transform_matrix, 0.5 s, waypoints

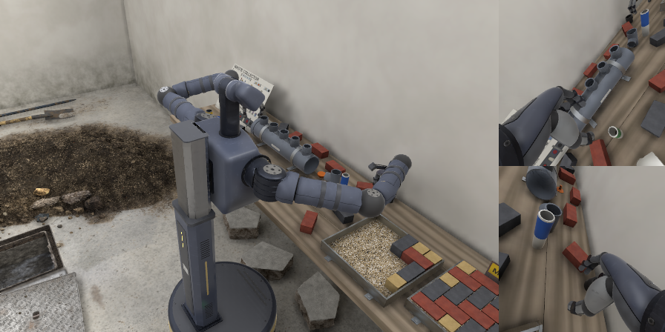R 633 -273 869, -4 -7 -100, 55 83 -8, 66, tips 15 6 125, 24 87 125, 6 87 125, -10 41 66, -21 39 59. L 410 380 1009, 0 0 -100, -93 38 0, 54, tips 15 -13 125, 24 -81 126, 6 -81 125, -10 -40 66, -22 -39 59. Base. Camera -567 -1032 1875, 47 68 -56, 83 -55 2
right matrix: -0.832 0.553 -0.044 0.633 0.554 0.829 -0.069 -0.273 -0.001 -0.082 -0.997 0.869; gripper: 0.066; thumb: 0.015 0.006 0.125; index: 0.024 0.087 0.125; middle: 0.006 0.087 0.125; ring: -0.010 0.041 0.066; little: -0.021 0.039 0.059
left matrix: -0.380 -0.925 0.003 0.410 -0.925 0.380 -0.002 0.380 0.001 -0.003 -1.000 1.009; gripper: 0.054; thumb: 0.015 -0.013 0.125; index: 0.024 -0.081 0.126; middle: 0.006 -0.081 0.125; ring: -0.010 -0.040 0.066; little: -0.022 -0.039 0.059
base: 0.000 0.000 0.000

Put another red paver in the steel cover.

right matrix: -0.695 0.719 -0.004 0.677 0.719 0.695 -0.002 -0.185 0.001 -0.004 -1.000 0.851; index: 0.023 0.087 0.126; middle: 0.007 0.088 0.125; ring: -0.010 0.040 0.065
left gripper: 0.053; middle: 0.007 -0.082 0.125; little: -0.022 -0.040 0.058
